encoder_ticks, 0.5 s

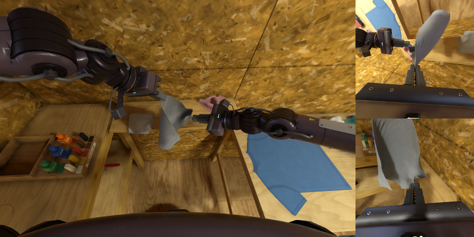R joints 89 70 -113 123 -9 3 57, 486 -74 1185, 43 77 -47, 90 -34 25, 2. L joints 141 51 -124 128 -38 12 -20, 462 52 1327, 36 -53 -77, 36 84 -41, 2. Torso joints 931. Base. Head 0 52. Camera 131 0 1636, 62 0 -79, 0 -100 0
3056,2840,767,3444,1942,2079,2695,2,3655,2625,638,3507,1611,2188,1819,2,931,0,0,2048,2048,2635

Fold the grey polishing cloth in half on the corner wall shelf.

3160,2845,793,3468,1755,2041,2714,0,3573,2707,630,3533,1686,2099,1504,0,931,0,0,2048,2047,2635
